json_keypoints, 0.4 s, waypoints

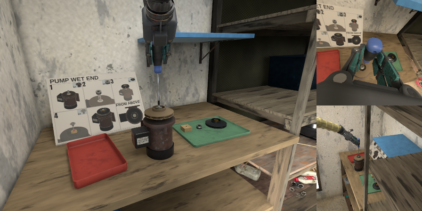R 849 2 359, 67 -40 -62, -51 -86 1, 32. Camera 392 316 365, 79 -54 -30, -57 -82 -3
{"arm": {"points": [767.7, 50.9, 432.7, 861.9, 24.8, 358.4, 835.4, -20.0, 358.8]}}

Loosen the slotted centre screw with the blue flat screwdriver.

{"arm": {"points": [767.8, 50.8, 425.3, 854.0, 10.8, 351.3, 843.8, -6.5, 351.4]}}
